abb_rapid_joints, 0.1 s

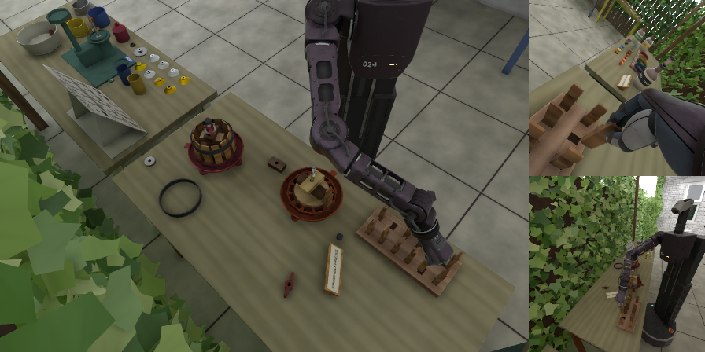R joints 65 2 -90 59 59 -41 17, 553 146 162, -1 0 -100, 66 75 0, 3, tips 12 31 104, 21 46 106, 6 48 105, -8 34 49, -18 34 44. Torso joints 808. Base. Camera 916 -206 1082, -54 -10 -83, -9 99 -7
MoveAbsJ [65.2,1.5,-90.0,59.4,58.6,-41.3,17.1], vmax, fine, tool0;
g_MoveTo 3.4;
Set_thumb [12.3,30.8,104.3];
Set_index [20.6,46.2,105.8];
Set_middle [6.1,47.5,105.0];
Set_ring [-8.4,34.1,49.1];
Set_little [-18.0,33.6,44.4];
Set_torso [807.6];
Set_base [0.0,0.0,0.0];

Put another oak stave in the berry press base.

MoveAbsJ [69.0,10.6,-88.3,68.7,61.1,-46.3,20.4], vmax, fine, tool0;
g_MoveTo 0.0;
Set_thumb [14.2,47.0,97.9];
Set_index [18.2,37.5,101.9];
Set_middle [4.9,41.2,101.7];
Set_ring [-8.6,34.9,48.2];
Set_little [-17.8,34.2,43.5];
Set_torso [809.0];
Set_base [-0.1,0.0,0.0];
